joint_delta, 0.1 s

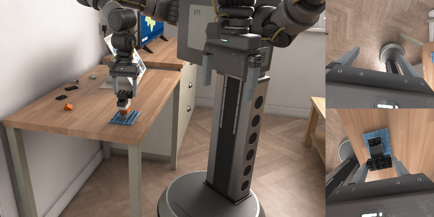R joints 106 27 -115 134 -67 -2 -27, 384 -194 109, 0 0 -100, 65 -76 0, 68. L joints -35 136 44 113 -72 32 149, 459 371 308, 0 0 -100, 0 -100 0, 110. Torso joints 667. Base. Camera 952 758 516, -58 -72 -40, -79 62 2

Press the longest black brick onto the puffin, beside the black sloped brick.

R499500500500500498500511 L500500500501500500500500 B500500500
